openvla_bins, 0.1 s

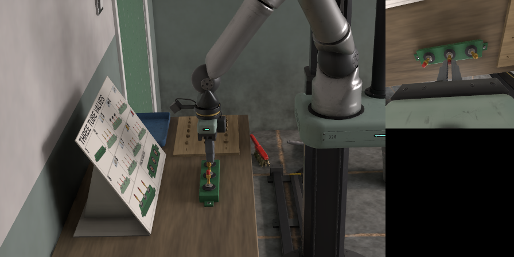R 48 75 1745, 6 90 42, 12 -43 90, 8. Base. Camera 893, -6 -90 -42

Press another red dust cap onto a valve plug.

128 129 129 128 128 128 0 128 128 128
